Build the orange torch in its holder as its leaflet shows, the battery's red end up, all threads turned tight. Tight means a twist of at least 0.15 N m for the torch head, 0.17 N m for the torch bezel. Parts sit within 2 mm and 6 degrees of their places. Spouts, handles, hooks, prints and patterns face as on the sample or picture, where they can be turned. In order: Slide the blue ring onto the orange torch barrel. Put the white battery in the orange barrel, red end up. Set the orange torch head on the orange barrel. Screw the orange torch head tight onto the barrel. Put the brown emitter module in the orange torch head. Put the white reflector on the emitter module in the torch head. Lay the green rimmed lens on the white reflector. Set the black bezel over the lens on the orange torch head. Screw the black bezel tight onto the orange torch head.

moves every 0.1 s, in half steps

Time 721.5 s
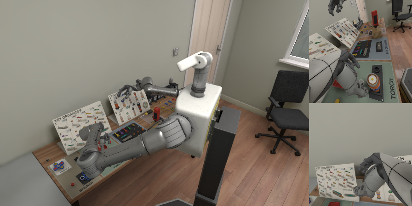C532 R446710600441564451436500577052t513517634i526585635m507585635r489543571e580699601 L431761514526596494477500403040t512490632i516416626m507453580r489457572e441687412

L487558525505556509500t503490490i500504495
L488550514509554521500t502491492i500502499
L487544510513548526500t500498500i501503499m500500499r500500499
L488540504513538523500t499503502i500501500m500501500
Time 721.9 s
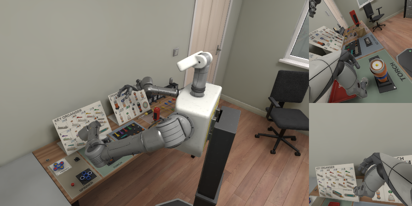C532 R446710600441564451436500577052t513517634i526585635m507585635r489543571e580699601 L428772518510599494444501417029t514482625i517420623m507453580r489457571e444690430

L488536501512528519500t500500498
L493530501510520515500t501496496m500500501
L497522500507514509500t500499500i500501500
L500514497505508506500t500497501i501504499m500500498r500500499
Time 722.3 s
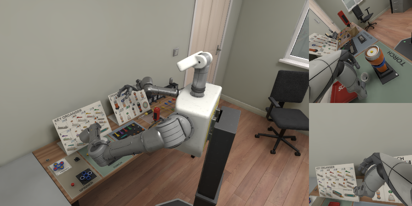C532 R446710600441564451436500577052t513517634i526585635m507585635r489543571e580699601 L426778519501600500433501426028t514481624i517421623m507453580r489457571e446693434

L500504497t500498499i500499500m500500499r500500501
Li500501500r501500500
Li499497501m500500501r500500501
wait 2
L502506496
